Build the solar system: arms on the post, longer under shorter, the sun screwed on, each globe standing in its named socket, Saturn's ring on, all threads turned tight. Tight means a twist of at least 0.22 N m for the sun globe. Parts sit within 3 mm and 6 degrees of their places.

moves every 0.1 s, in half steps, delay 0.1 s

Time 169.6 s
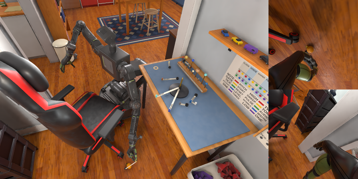C548 R336735532501600500426500433096t515488623i521606624m504606625r487607622l472604602e360667624 L503860358536538415550415483003t516459623i525441625m506442624r490457556l478458551e502767446

L511500505
L508498502
L508498502502500498500
L507498504503500497500
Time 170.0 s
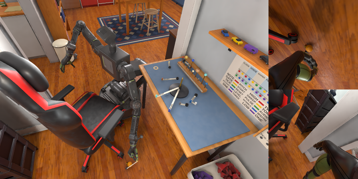C548 R336735532501600500426500433096t515488623i521606624m504606625r487607622l472604602e360667624 L505860359537539416549415482003t516459623i525441625m506442624r490457556l478458551e503767446

L507498504501502496500
L508498502501504496500
L506496501501504496500
L506496501503504497500
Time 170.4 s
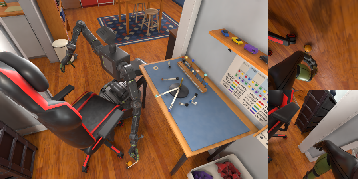C548 R336735532501600500426500433096t515488623i521606624m504606625r487607622l472604602e360667624 L507860359537539415546414480003t516459623i525441625m506442624r490457556l478458551e504767447

L503496503503504495500
L498494502501508494500
L492492500501512494500
L485492501503512495500
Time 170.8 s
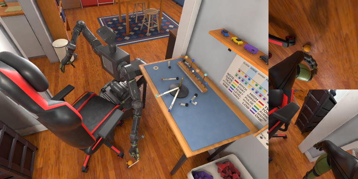C548 R336735532501600500426500433096t515488623i521606624m504606625r487607622l472604602e360667624 L507859360534539414542412477003t516459623i525441625m506442624r490457556l478458551e507766447

L479494501503512495500
L476492499501514496500
L474492498501514496500
L475494501501512496500
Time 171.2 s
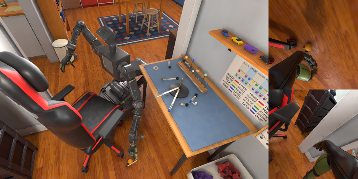C548 R336735532501600500426500433096t515488623i521606624m504606625r487607622l472604602e360667624 L502857360526539412536411472003t516459623i525441625m506442624r490457556l478458551e508765447

L475496503501514496500
L476496505501516494500
L478496505502516492500
L485498505501512494500
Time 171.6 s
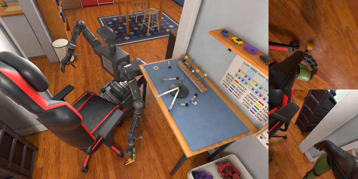C548 R336735532501600500426500433096t515488623i521606624m504606625r487607622l472604602e360667624 L496857361518539410529410467003t516459623i525441625m506442624r490457556l478458551e509765447

hold
hold
hold
L499500504e500506508
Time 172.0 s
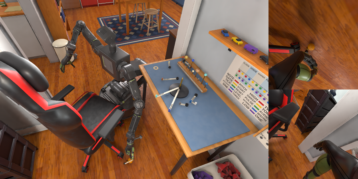C548 R336735532501600500426500433096t515488623i521606624m504606625r487607622l472604602e360667624 L495857361515539409527410466003t516459623i525441625m506442624r490457556l478458551e509765447

L496504507502502500500
L497504512503502503500
L504500509
L513498507502498502500
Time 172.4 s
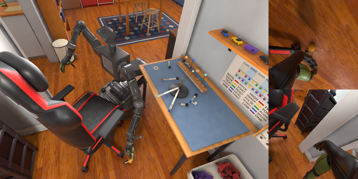C548 R336735532501600500426500433096t515488623i521606624m504606625r487607622l472604602e360667624 L495857363514540410527411464003t516459623i525441625m506442624r490457556l478458551e511765449

L518496504503496505500
L521496505503492505500
L523500507503488505500
L524502510506484508500
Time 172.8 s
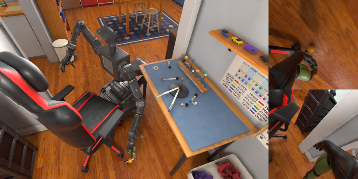C548 R336735532501600500426500433096t515488623i521606624m504606625r487607622l472604602e360667624 L499857364517543411531412464003t516459623i525441625m506442624r490457556l478458551e514764449

L524502512508480508500
L524506514508478508500
L523508515508478508500
L523506517508480508500
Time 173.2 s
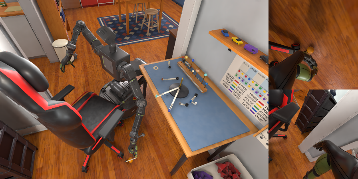C548 R336735532501600500426500433096t515488623i521606624m504606625r487607622l472604602e360667624 L505859367527549417543417465003t517459623i525441625m506442624r490457556l478458551e515764449

L521506517509480506500
L517506516507480506500
L516506518506482508500
L516506520508484508500
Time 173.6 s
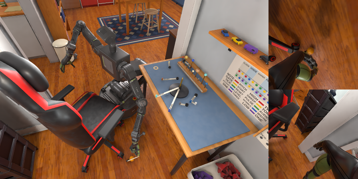C548 R336734532501600500426500433096t515488623i521606624m504606625r487607622l472604602e360667624 L509861371536555425552421467003t517459623i525441625m506442624r490457556l478458551e517764450

L516506520508482508500
L514506520508482508500
L514506522508482508500
L513506523508482508500
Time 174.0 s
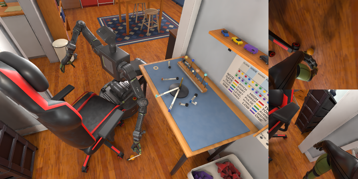C548 R336734532501600500426500433096t515488623i521606624m504606625r487607622l472604602e360667624 L513863376542563434561427470003t517459623i525441625m506442624r490457556l478458551e519763451

L511506523508482508500
L511506523510480508500
L509506523510482510500
L509506523508484508500
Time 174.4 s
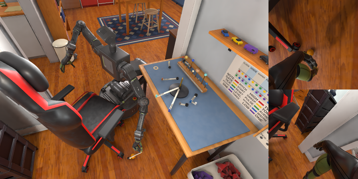C548 R336734532501600500426500433096t515488623i521606624m504606625r487607622l472604602e360667624 L516864382546570445570434474003t517459623i525441625m506442624r490457556l478458551e520763453

L508504520507486506500i497512496m499509496
L504502511505490503500
hold
L498498500500500500500t499479490i496513495m500510496
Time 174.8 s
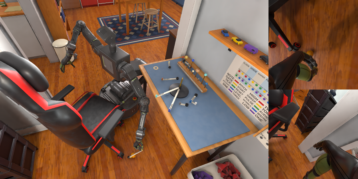C548 R336734532501600500426500433096t515488623i521606624m504606625r487607622l472604602e360667624 L518866385548574453575438478002t517459623i525441625m505443624r490457556l478458551e521764453

hold
hold
hold
hold
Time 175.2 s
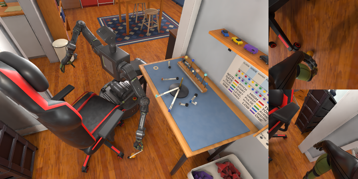C548 R336734532501600500426500433096t515488623i521606624m504606625r487607622l472604602e360667624 L517865385548574453575438478003t517459623i524441625m505443624r490457556l478458551e521764454

hold
L507492485497508493500
L513486470494518488500
L518484467493520486500
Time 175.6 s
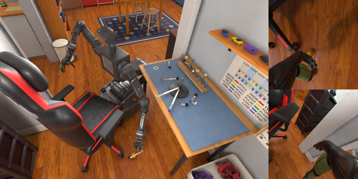C548 R336734532501600500426500433096t515488623i521606624m504606625r487607622l472604602e360667624 L519864382547571448571434475003t517459623i524441625m505443624r490457556l478458551e520763452

L520488474493516484500
L523492481495512487500
L525496489496508489500
L526498494496508489500
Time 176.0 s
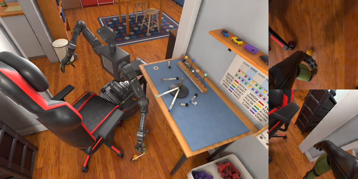C548 R336734532501600500426500433096t515488623i521606624m504606625r487607622l472604602e360667624 L524862377549564440561426471003t517459623i524441625m505443624r490457556l478458551e519762450

L523498497498508489500t498479490
L517496496501510488500
L510494494501514488500
L499492494502516490500
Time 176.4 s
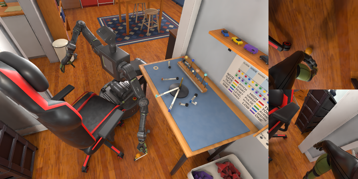C548 R336734532501600500426500433096t515488623i521606624m504606625r487607622l472604602e360667624 L528861376548559436552421467003t516459623i524441625m505442625r490457556l478458551e519762450

L492492492504518491500
L487492493506518493500
L488494497505512495500
L491498504505506497500
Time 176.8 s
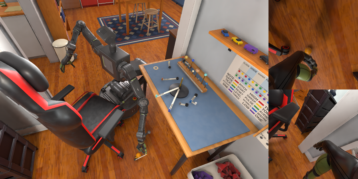C548 R336734532501600500426500433096t515488623i521606624m504606625r487607622l472604602e360667624 L526860374544559432543420458003t516459623i524441625m505442625r490457556l478458551e519761448

L494502509504500499500
L497504514505494503500
L496504518505492505500
L494506517505492505500
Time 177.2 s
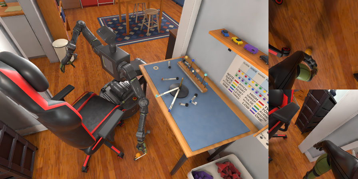C548 R336734532501600500426500433096t515488623i521606624m504606625r487607622l472604602e360667624 L525860377545562435546422457003t516459623i524441625m505443625r490457556l478458551e520761449

L497504514505494503500
L493502511505496503500
L492502510505496503500t497480491
hold
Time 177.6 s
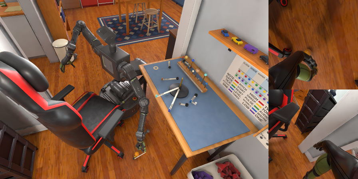C548 R336734533501600500426500433096t515488623i521606624m504606625r487607622l472604602e360667624 L524861380545565439550425456003t517459623i524441626m505443625r490457556l478458551e520761450

hold
hold
L500498500
hold
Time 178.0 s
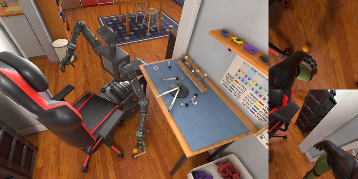C548 R336734532501600500426500433096t515488623i521606624m504606625r487607622l472604602e360667624 L524862380545566440550425456003t516459623i523441625m505443625r490457556l478458551e520761450

hold
hold
hold
hold
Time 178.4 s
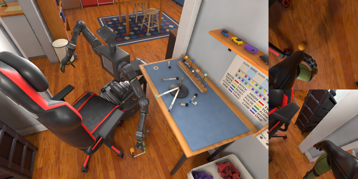C548 R336734532501600500426500433096t515488623i521606624m504606625r487607622l472604602e360667624 L524862380545566440550425456003t516459623i523441625m505443625r490457556l478458551e520761450

hold
hold
hold
hold
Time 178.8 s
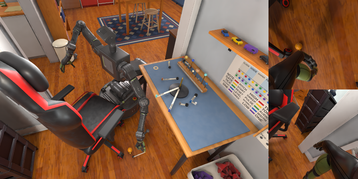C548 R336734532501600500426500433096t515488623i521606624m504606625r487607622l472604602e360667624 L524862380545566440550425456003t516459623i523441625m505443625r490457556l478458551e520761450

Lt496479491
hold
hold
hold
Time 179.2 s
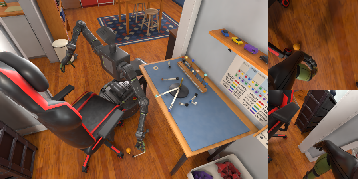C548 R336734532501600500426500433096t515488623i521606624m504606625r487607622l472604602e360667624 L524862380545566440550425456003t516459623i523441625m505443625r490457556l478458551e520761450

hold
hold
hold
hold
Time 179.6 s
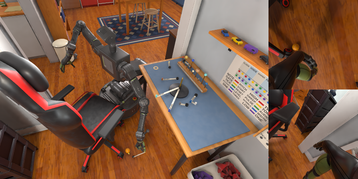C548 R336734532501600500426500433096t515488623i521606624m504606625r487607622l472604602e360667624 L524862380545566440550425456003t516459623i523441625m505443625r490457556l478458551e520761450

L492494492499512496500
L483490484497522493500
L476488480496528491500
L472486477494534490500
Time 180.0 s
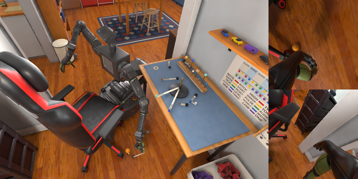C548 R336734532501600500426500433096t515488623i521606624m504606625r487607622l472604602e360667624 L520860377539562432540422451003t515459623i523441625m505443625r490457556l478458551e520760449

L470486477494536490500
L470488479494536490500
L467490482494534490500
L467492484492534490500
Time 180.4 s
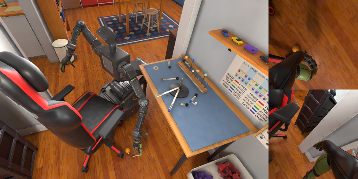C548 R336734532501600500426500433096t515488623i521606624m504606625r487607622l472604602e360667624 L513857372523556421520418447003t514459623i523441625m505442625r490457556l478458551e520759448

L466494486492534492500
L466494488494534492500
L465496492494536492500
L464498494492536492500t504478489m500511494
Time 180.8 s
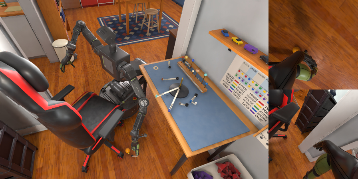C548 R336734533501600500426500433096t515488623i521606624m504606625r487607622l472604602e360667624 L505856369504550414502414450003t513460623i523442625m505442625r490457556l478458551e520759447

L466500496494534490500
L465500500496532489500
L469498503496530489500
L472498506497526487500
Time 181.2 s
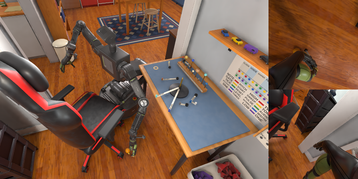C548 R336735533501600500426500433096t515488623i521606624m504606625r487607622l472604602e360667624 L497855369486547413483412455003t514460623i523443625m505443624r490457556l478458551e520758447

L478498507498522489500
L482498506500516492500
L488498506502510492500
L493498505501508494500
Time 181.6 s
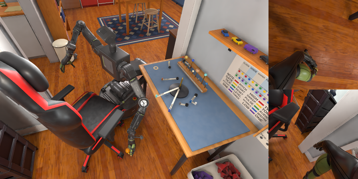C548 R336734533501600500426500433096t515488623i521606624m504606625r487607622l472604602e360667624 L492854370478548415471414459003t515460623i523443625m505443624r490457556l478458551e520758446

L495498503501508496500
L495498503501506496500
L495498503501504496500
L497498503499504496500
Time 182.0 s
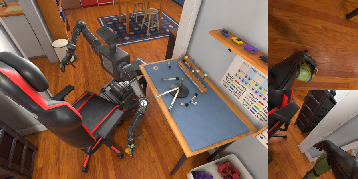C548 R336734532501600500426500433096t515488623i521606624m504606625r487607622l472604602e360667624 L491854371475549416466415460003t515460623i523443625m505443624r490457556l478458551e520757446

L500498502499504496500
L502498502501504496500
hold
L502500502500502498500
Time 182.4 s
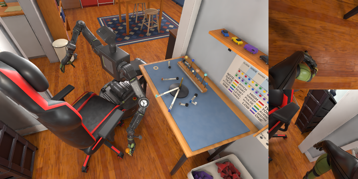C548 R336734532501600500426500433096t515488623i521606624m504606625r487607622l472604602e360667624 L491854371474549417463415461003t515460623i523442625m505443624r490457556l478458551e521757446

L502500502501502496500
L502498502501502496500
L502498500500502498500
L502500500500502498500
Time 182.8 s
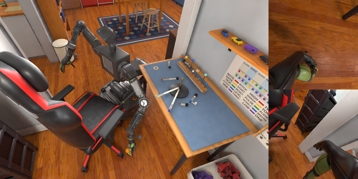C548 R336734532501600500426500433096t515488623i521606624m504606625r487607622l472604602e360667624 L492854372474550417461416462002t515459623i523442625m505443624r490457556l478458551e521757446

L502500500499502496500
L502498498499504496500
hold
L502498498500502498500
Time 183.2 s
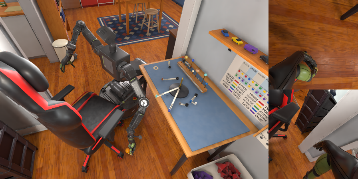C548 R336734532501600500426500433096t515488623i521606624m504606625r487607622l472604602e360667624 L492854372473550418458417463002t515459623i523442625m505443624r490457556l478458551e521757446

L502498500498502498500
L502498498498502498500
L502498498501502496500
hold
